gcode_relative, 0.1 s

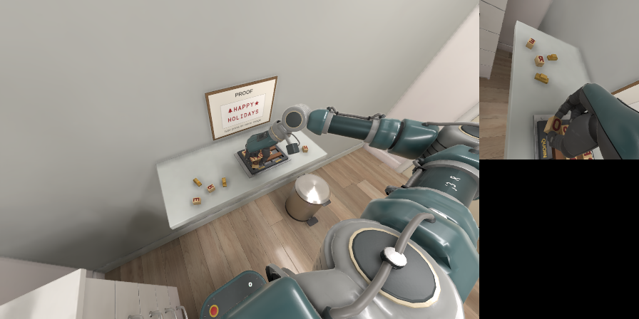R 420 -279 916, 0 0 -100, 56 83 0, 10, tips 15 29 124, 16 64 125, 7 44 67, -9 40 59, -21 39 54. Camera 119 -43 1385, 56 -31 -77, -49 -87 0

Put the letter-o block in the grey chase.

G91 G1 X7.3 Y-19.6 Z0.1 A-0.3 B0.0 C-9.5 S0.0
M100 (middle) 0.0 0.0 -0.9
M100 (ring) 0.1 0.9 -1.8
M100 (little) -0.4 0.8 -1.2
